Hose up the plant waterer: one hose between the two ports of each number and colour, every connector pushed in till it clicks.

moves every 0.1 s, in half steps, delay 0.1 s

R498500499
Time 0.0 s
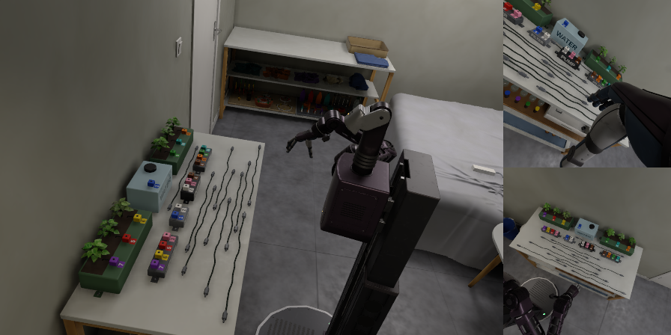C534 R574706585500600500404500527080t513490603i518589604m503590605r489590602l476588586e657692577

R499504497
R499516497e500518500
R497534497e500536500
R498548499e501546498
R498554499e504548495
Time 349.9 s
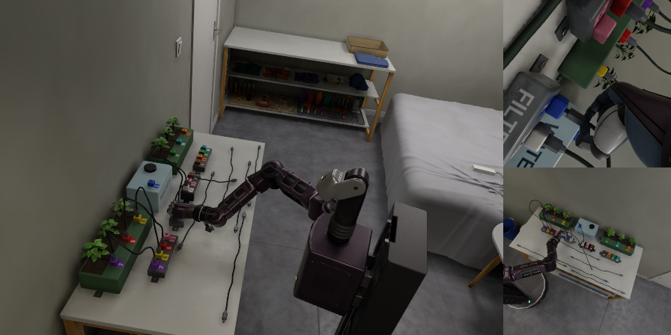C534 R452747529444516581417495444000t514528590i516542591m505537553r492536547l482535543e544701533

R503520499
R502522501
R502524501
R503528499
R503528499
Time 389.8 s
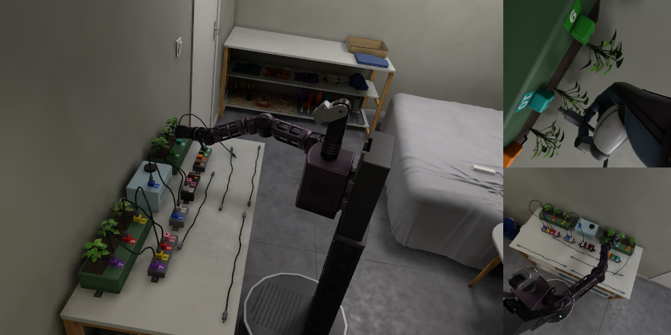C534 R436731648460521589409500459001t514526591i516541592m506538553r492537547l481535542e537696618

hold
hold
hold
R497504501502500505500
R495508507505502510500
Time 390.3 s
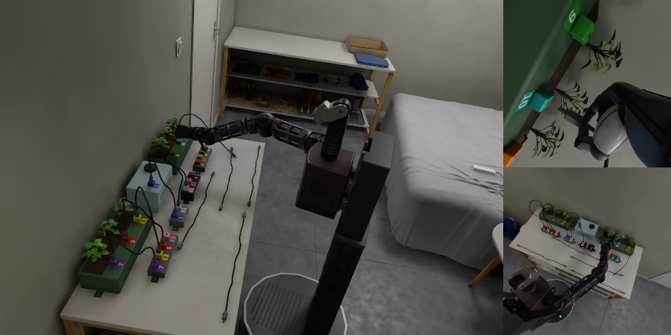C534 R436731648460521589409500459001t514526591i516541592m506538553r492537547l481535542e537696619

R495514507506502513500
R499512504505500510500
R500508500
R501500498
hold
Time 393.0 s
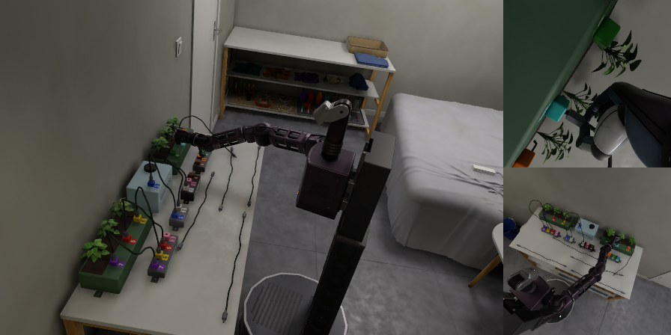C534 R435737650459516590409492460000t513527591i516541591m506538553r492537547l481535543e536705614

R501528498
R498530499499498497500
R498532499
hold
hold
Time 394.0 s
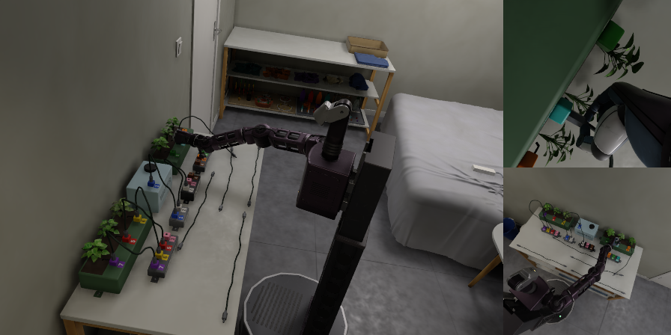C534 R435739650459516590409492460000t513527591i516542592m506538553r492537547l481535543e535707613

hold
hold
R499516497
R499504497
R501498498
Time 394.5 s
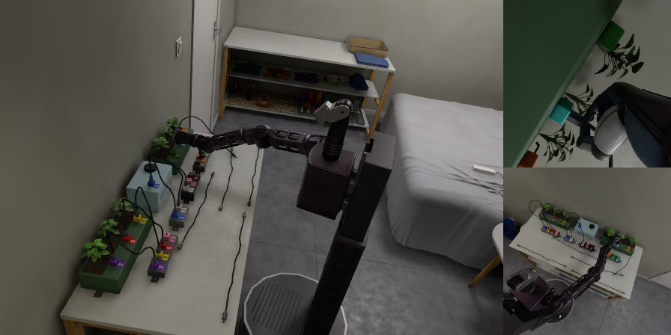C534 R435739650459516590409492460000t513527591i516541592m506538553r492537547l481535543e535707613

R501492498
hold
hold
hold
Rt503517491i503486488m500499501r500499501
Rt502508496i501498496m500498503r500498503l500500502
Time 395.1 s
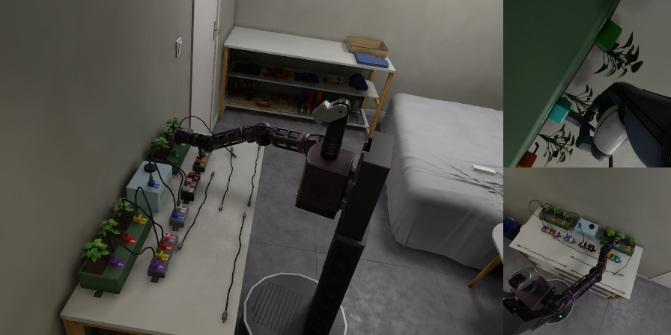C534 R435738650459517590409493460000t513527591i516541591m506538553r492537547l481535543e536705615

Rt501498499i498512500m499499508r500498506l501497504
Rt501494500i498517500m499501507r500498507l501498506
Rt500493501i498517501m499501506
Rt500495501i499509501m500499503
Rt500498500i499502500m500499502r500500501
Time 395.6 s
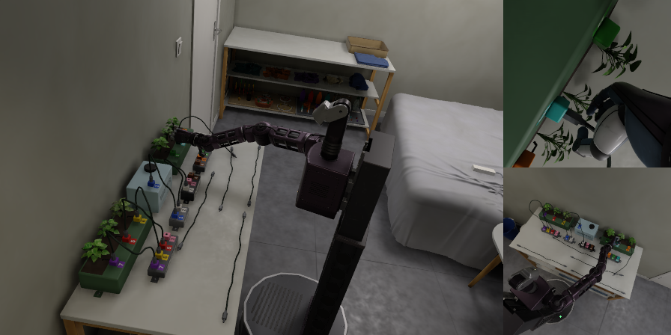C534 R435737650459516590409493460012t514522590i515556591m505538560r492534554l482533548e536705615

Rr500500501l500500501
R505496491t500501500
R511492478
R516482463e509470521
R523474451
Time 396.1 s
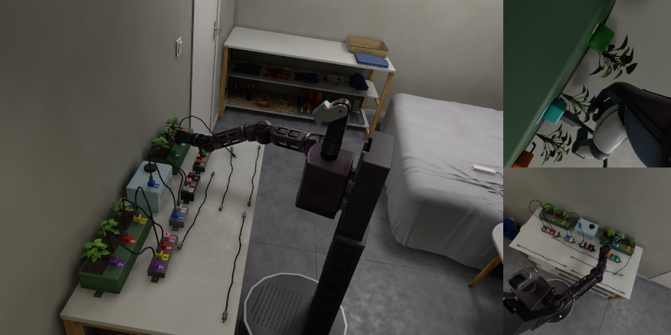C534 R436737647459517590409493460013t514521591i514558591m505536562r492534556l482533550e537704617

R535462443498500499500
R552456437494500498500
R571458444488496493500
R584472462477492487500
R592484480468490483500e571446560
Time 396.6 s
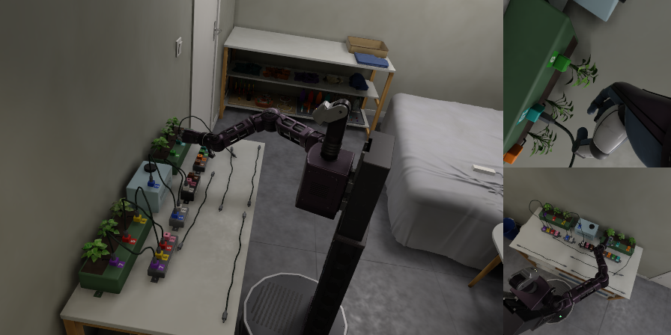C534 R446729635458521588409493459013t514521591i514558591m505536562r492534556l482533550e544693626

R595492487465490480500e577452556
R595494487465490480500e581462551
R592496484465490480500
R590496479466490478500
R589496470466490478500
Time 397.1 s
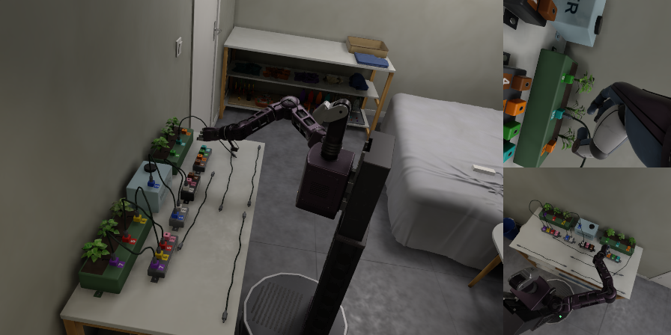C534 R471728630457554572413494452013t514521591i514558591m505536562r492534556l482533550e563682640

R584496460466492478500
R576498448466492476500e554474515
R564498445470492478500e538474506
R548498452475492482500
R530498467483496489500
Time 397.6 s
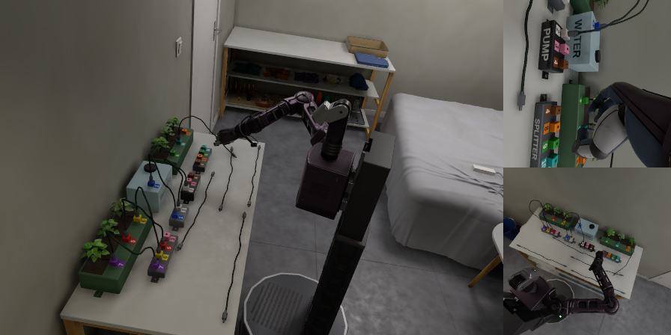C534 R490728619464577553415497447013t514521591i514558591m505536562r492534556l482533550e578676645

hold
R502500494
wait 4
R499500497
hold
hold
hold
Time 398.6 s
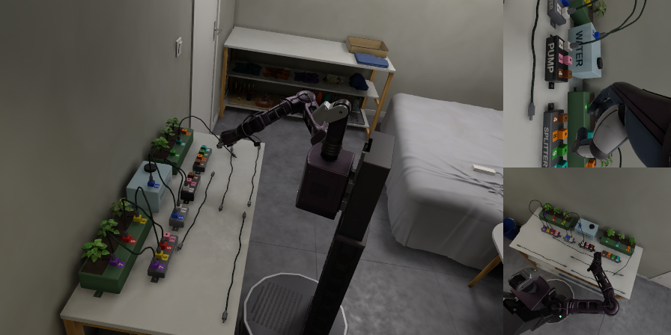C534 R493728615466582546416496446013t514521591i514558591m505536562r492534556l482533550e580676645

B500498501
B501492504
B502482507
B504472511
B505464515
B507456519
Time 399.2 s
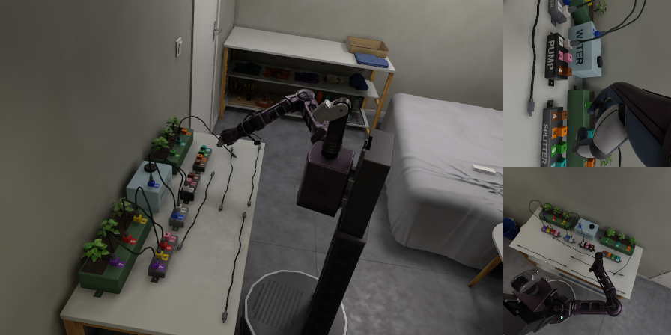C534 R493728619466582546417497444013t514521591i514558591m505536562r492534556l482533550e580676651

B507450522
B508444524
R500500500 B509441525
B510437527
B510436527
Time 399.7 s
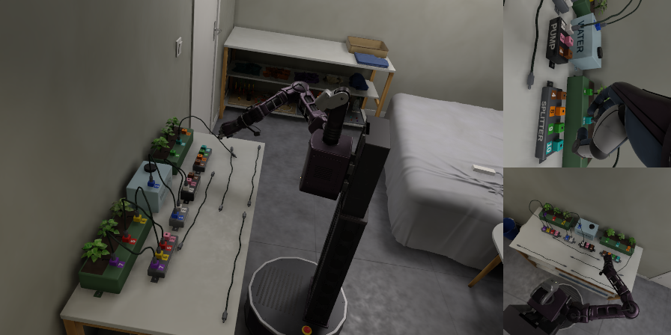C534 R492728637462582543422496438013t514521591i514558591m505536562r492534556l482533550e575676675

B509436527
B509438526
B509441526
B508446523
B507451521
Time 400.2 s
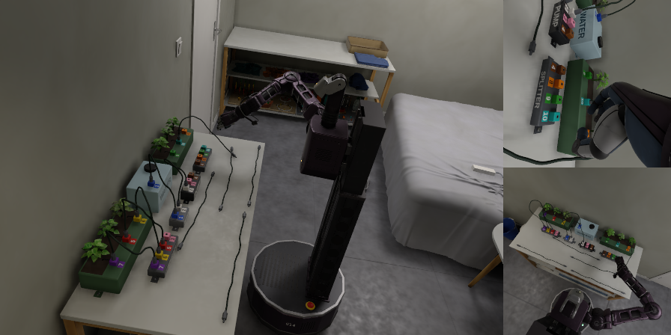C534 R488728658458582539428496430013t514521591i514558591m505536562r492534556l482533550e567676704

B506458518
B505466515
B503474511
B502482507
hold
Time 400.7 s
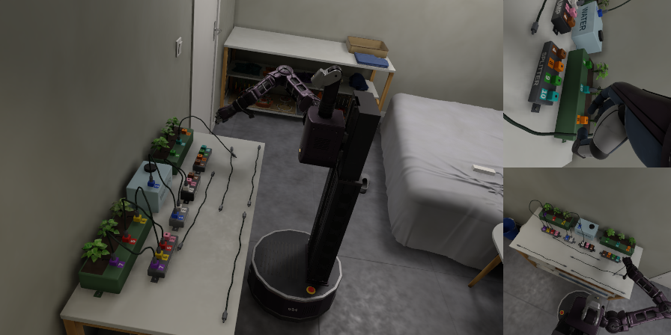C534 R484728672456582536433496426013t514521591i514558591m505536562r492534556l482533550e560675722

hold
hold
hold
hold
hold
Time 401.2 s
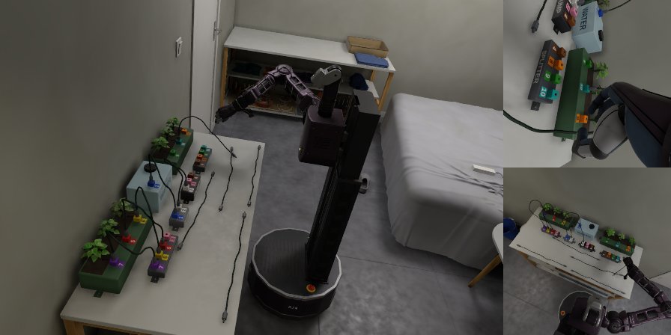C534 R484728672456582536433497426013t514521591i514558591m505536562r492534556l482533550e560676724

hold
hold
R505510491496498494500
R510522487490496487500
R513536477484494481500
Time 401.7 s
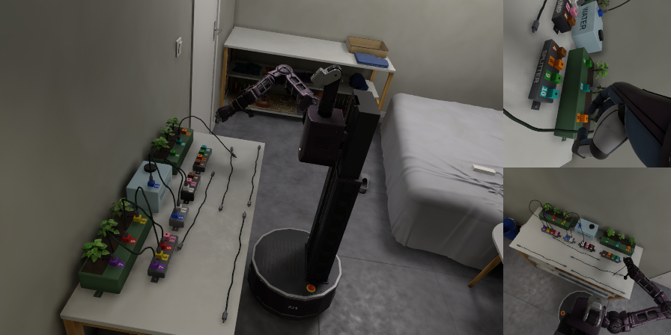C534 R484728673456582536433496426013t514521591i514558591m505536562r492534556l482533550e560676724

R517542472482494476500
R520548471480492473500
R520548471480492473500
R523550474481492471500
R525548480481492471500e493526502
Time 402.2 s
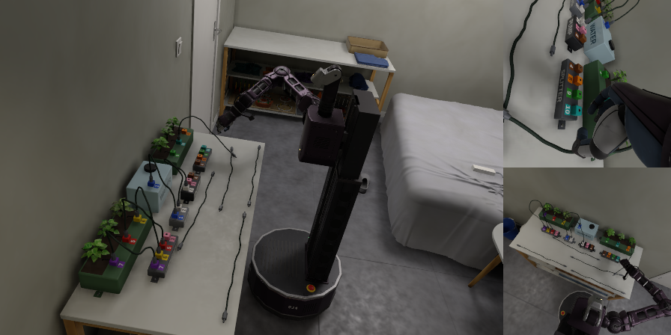C534 R489740666473594519437498422013t514521591i514558591m505536562r492534556l482533550e557678723

R532548489479492471500
R536546497480494473500
R532536501483494476500
R527528502486496480500
R521520502491496486500
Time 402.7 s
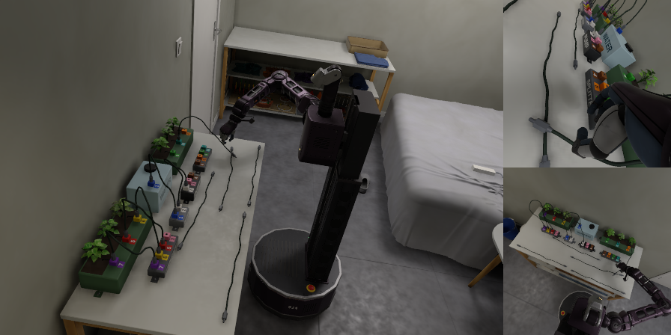C534 R497752663496600502442499419013t514521591i514558591m505536562r492534556l482533550e556685724

R515514501495498490500
hold
hold
hold
R508520495
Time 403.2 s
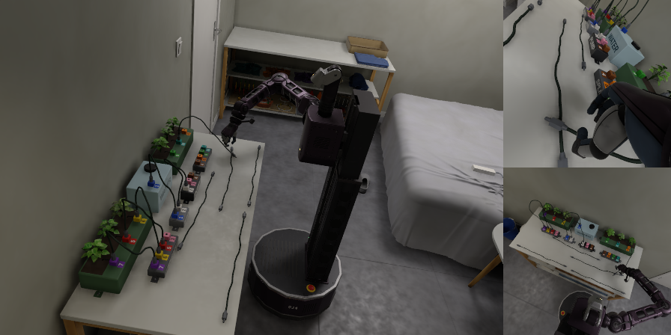C534 R500755664504600498443500418013t514521591i514558591m505536562r492534556l482533550e557687724

R512538492
R512550492501498503500
R508548495
R506538496e491510495
R503524497
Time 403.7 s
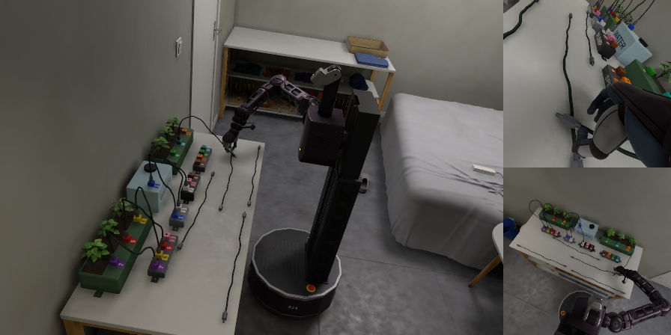C534 R502764663503600498444500417013t514521591i514558591m505536562r492534556l482533550e556691724

R501510498
hold
hold
hold
hold
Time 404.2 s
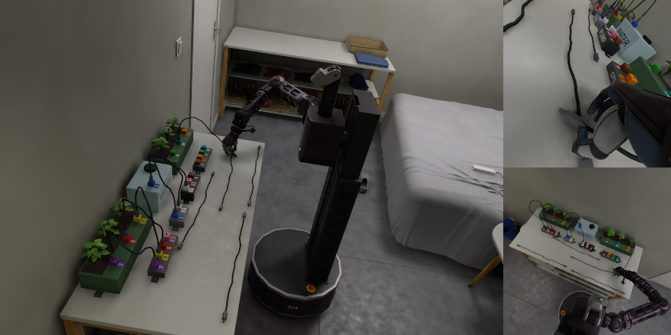C534 R502767663503600498444500417013t514521591i514558591m505536562r492534556l482533550e555692723

hold
hold
R498470499
R496442500
R495434502
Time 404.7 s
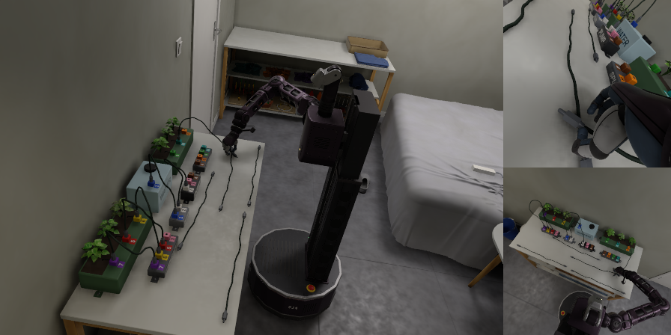C534 R502765663503600498444500417013t514521591i514558591m505536562r492534556l482533550e555691723

R494448504
R495468502
hold
hold
hold
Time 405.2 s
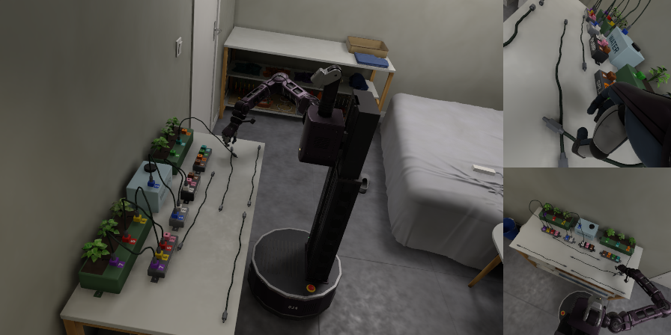C534 R500755664503600498444500417013t514521591i514558591m505536562r492534556l482533550e558687725

R505518498496506494500
R511538498492512488500
R513552499491516486500e494522498
R513554499490514487500e496522499
R509546499
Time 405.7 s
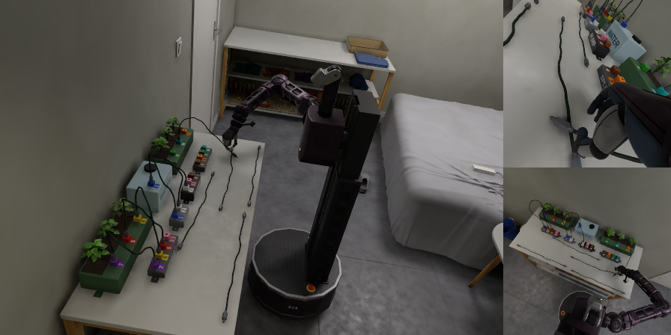C534 R502761664509599493439500421013t514521591i514558591m505536562r492534556l482533550e557690725

R504532500
R501516498
hold
hold
R503498499
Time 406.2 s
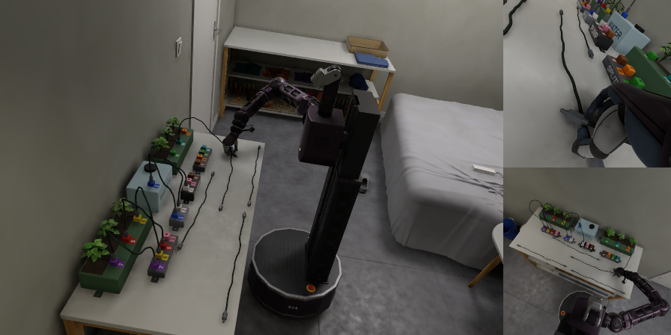C534 R503768663512599490436500423013t514521591i514558591m505536562r492534556l482533550e556694724

hold
Rt500504500i500495500
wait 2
Rt500502500i500495500
Rt500502500i500495500
Rt500497500i501495500
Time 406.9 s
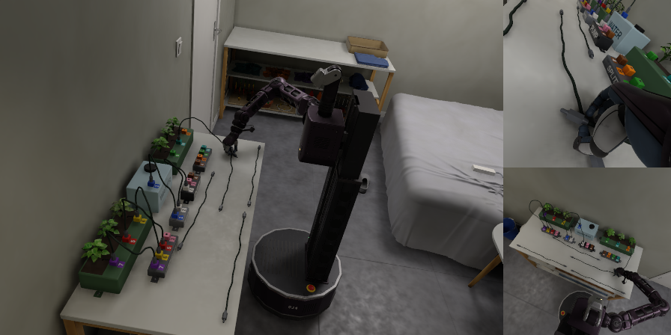C534 R503768664512599490436500423007t514525591i515554592m505536562r492534556l482533550e556693724

Ri501495500
Ri501495500
Ri500495500
Ri500495500
Rt500505498i500496497r500500499
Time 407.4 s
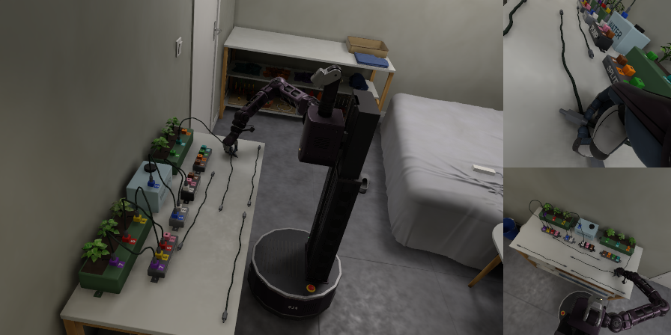C534 R503768664512599490436500423006t514523591i516546592m505536562r492534556l482533550e556693724

Rt500505500i501496499r500500499
Rt500505500i501495499r500501500
Rt501504499i501496499r500501500
Rt501512495i502489493m500500498r500500498l501500498
Rt502519490i503484487m500500497
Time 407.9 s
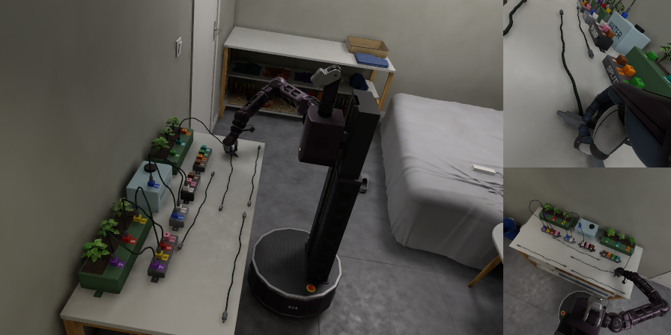C534 R503768664512599490436500423001t514525591i516542592m505536562r492534555l482533550e556693724

R501490498t502519490i503484487r500500498
R499474497m500500497r500500498l501500498
R497460497503500503500m500500497r500500498
R495456496509500510500r500500498l500500498
R493456495516498519500m500500497r500500498l500500498e507474503
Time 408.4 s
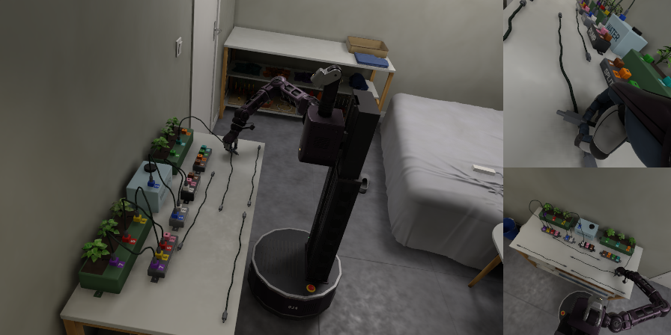C534 R503764664511599491436500423000t515527590i516541591m505537558r492534552l483533547e557692725

R490456494520498525500e507478503
R484458492523498528500t502518490m500500498r500500498l500500498
R479462488525498529500m500500498r500500498
R474464484526498532500
R469466481526498534500
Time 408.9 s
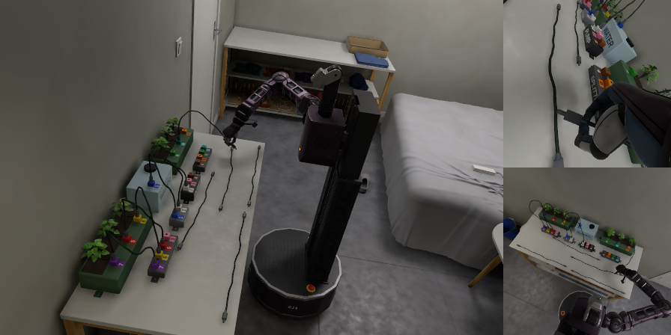C534 R499754663490599508437500422000t515528590i516541591m505537555r492534549l482533545e557686725

R467472481524498531500m500501499r500501499l500501499
R465476480524498531500
R464476477526498534500
R464478477526498534500
R464478477524498533500r499501499l500501499
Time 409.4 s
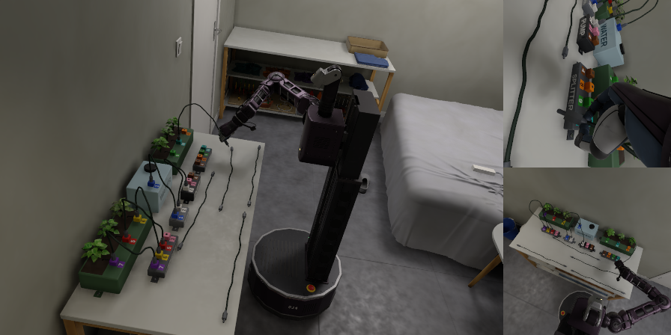C534 R489746659464589529438500421000t515528590i516541591m505538553r492535548l482534543e551685720

R464480477524498531500
R463480479524498533500
R462482481526498534500e464504465
R460488487526498534500
R459496495526498532500
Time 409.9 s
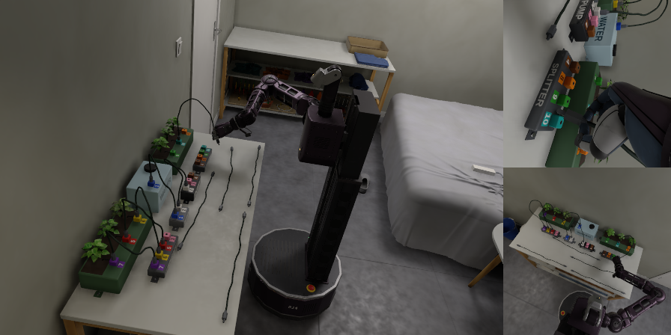C534 R479740655441567545439500420000t515528590i516541591m505538553r491536547l482535543e542687712

R462508505523498530500
R467514513521498529500
R473518515520498527500
R480516514517498522500
R488512508511498515500
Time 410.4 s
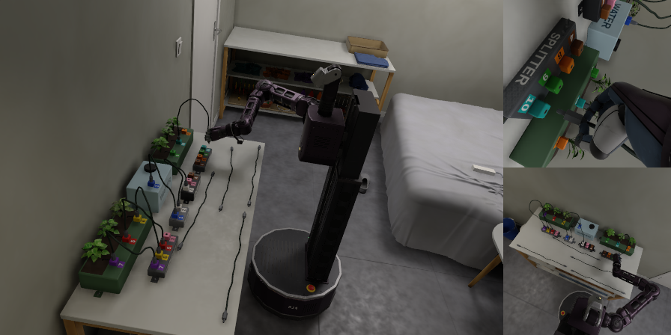C534 R469741656427542554441500420000t515528590i516541591m505538553r491536547l482535543e537694708

R494508504506500511500
R497504503504500506500
R498502499503500503500
hold
hold
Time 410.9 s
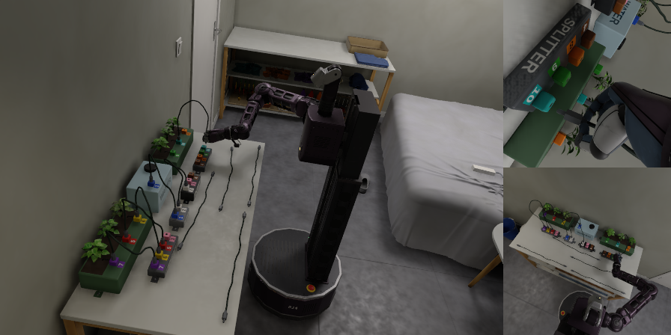C534 R466743658423529556441500419000t515528590i516541591m505538553r491536547l482535543e537697707

hold
R495502502491500501500
R490504505484500502500
R492506505484500502500
R495506502489500502500
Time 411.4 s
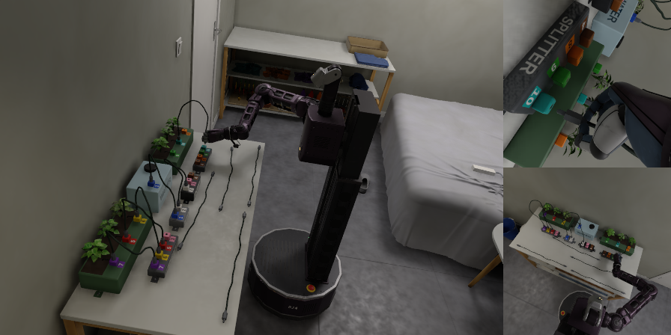C534 R465744659422532555441495419000t515528590i516541591m505538553r491536547l482535543e538699708

R498504499493498502500
hold
hold
hold
hold
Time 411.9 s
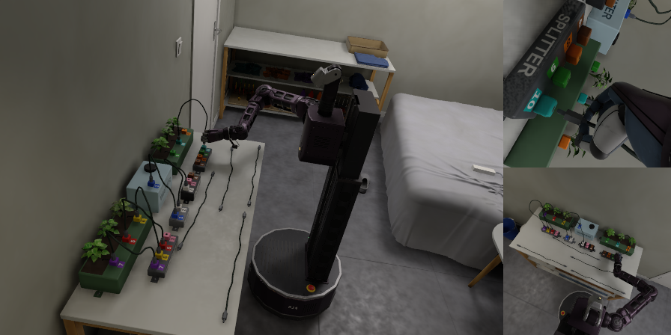C534 R464745659422534552442490419000t515528590i516541591m505538553r491536547l482535543e539700709

hold
hold
R501502498500502504500e494500493
R503504497502502507500e497506497
R501506496
R503508499
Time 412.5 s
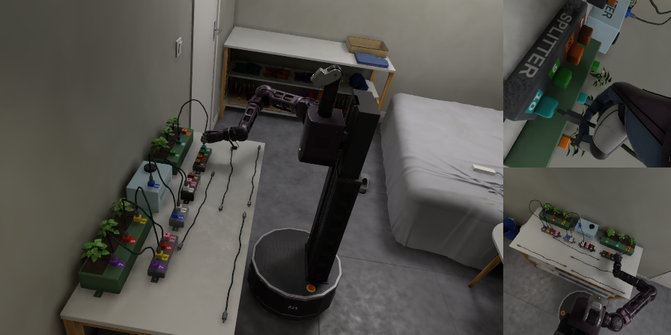C534 R464746659421532553442489420000t515528590i516541591m505538553r491536547l482535543e538701708

R501510498
R503512499
R501514498
R503516499500500500500
R501514498
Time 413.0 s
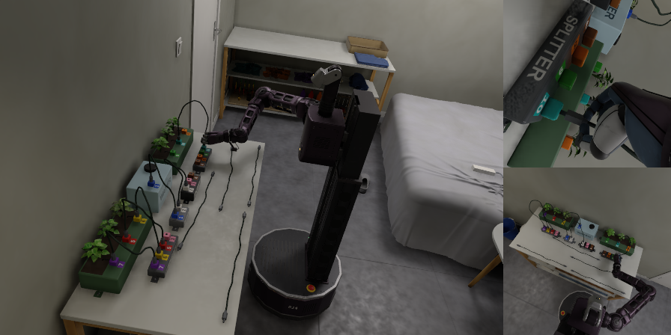C534 R464748659421531553442488420000t514528590i516542591m505538553r491536547l482535543e538703708

hold
hold
hold
hold
hold
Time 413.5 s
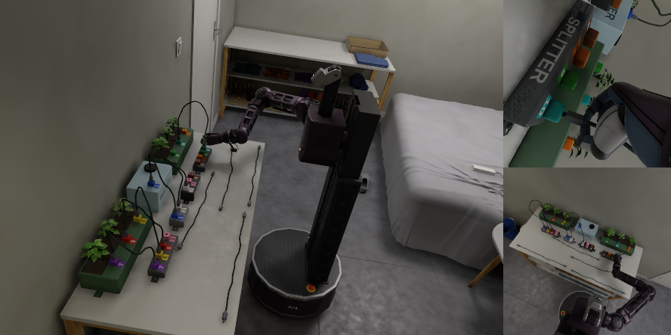C534 R464748659421531553442488420000t513528590i516542591m505538553r491536547l482535543e538703707

hold
R501512503
R503518503
R503522503
R503524503
R503528503
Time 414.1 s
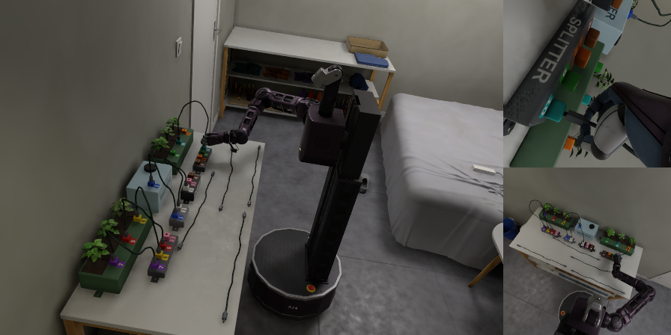C534 R465749659421530553442487420000t513529590i516542591m505538553r491536547l482535543e538704708

R501530503
R501530503
R504526501
hold
hold
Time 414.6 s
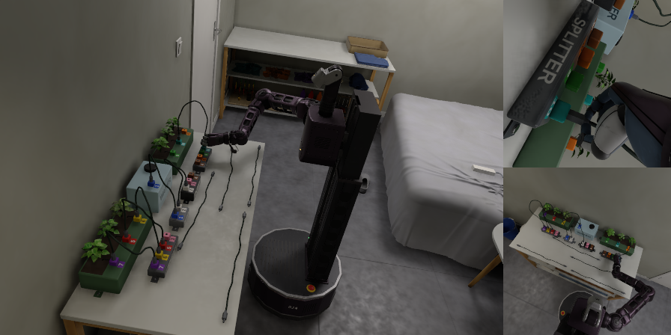C534 R464750660421530553442487420000t513529590i516543592m505538553r491536547l482535543e538705707

R503514499
R503504499e498494499
R501500498e496488499
R501496496
hold
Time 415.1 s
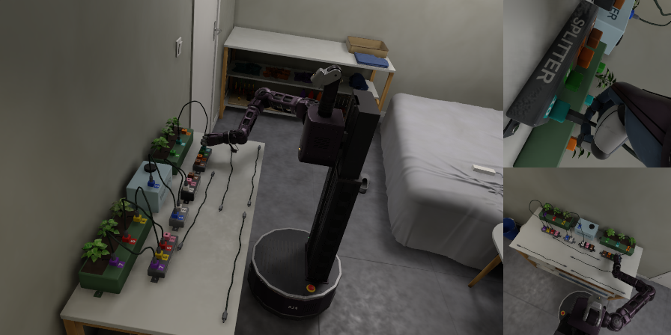C534 R464750660421531553441488420000t513529590i516542591m505538553r491536547l482535543e538704708

R501496496
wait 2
Rt503514492i503486489l500500501
Rt502506497i501497495m500499504r500499502l501498502
Rt501496500i499511499m500499508r500499504l501499504
Rt501492502i498515500m500499506r500499507l501498506
Rt500491502i498516501m500500505r500499506
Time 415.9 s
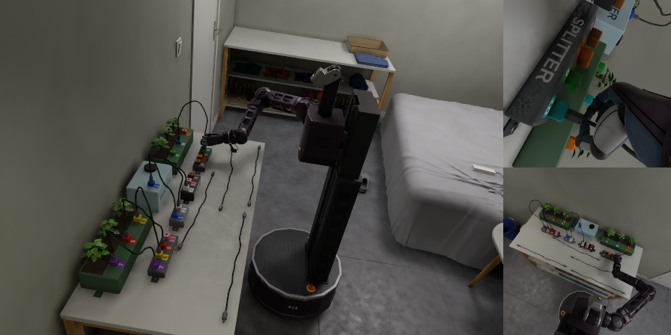C534 R464749659421531553442488420002t514527590i516547590m505536558r491534550l482534545e538703707

Rt500494500i498509501m500500503
Rt500498499i500503500r500500502
Ri500499500l500500501
R508498495t500501500
R520492488
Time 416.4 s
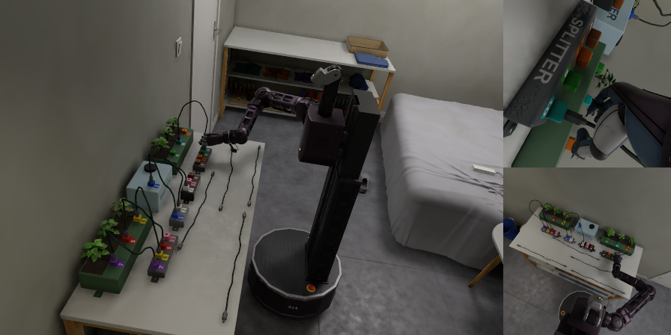C534 R464749659421531553442488420014t514520590i514558591m505536562r491534555l482533550e538703707

R526488482499500497500
R529482479496500494500
R529480481492500488500
R525478484488500482500
R524474483482500474500
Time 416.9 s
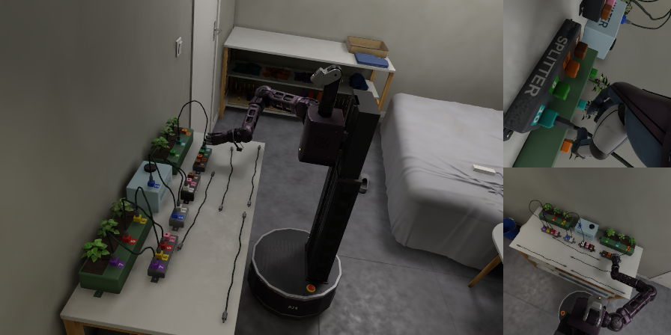C534 R471746655423538551441488420013t514521590i514558591m505536562r491534555l482533550e538701708

R524470482480500469500
R526468476476500467500e503452508
R527472470476502467500
R523478462474502466500
R521488457474504466500
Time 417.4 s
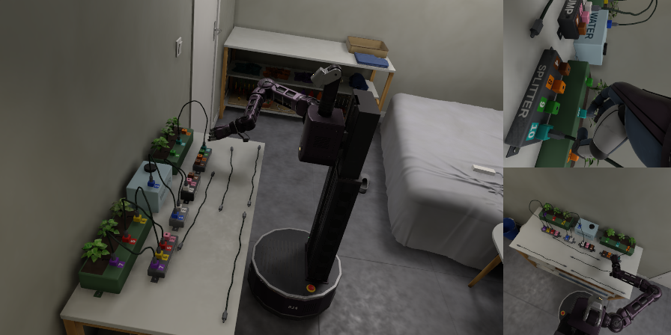C534 R477740649437566542437490423013t514521590i514558591m505536562r491534555l482533550e539692710

R516492453474504466500
R513496449476506467500
R512502447474508468500
R511504444473508470500e482494476
R511506444473510470500e480494469
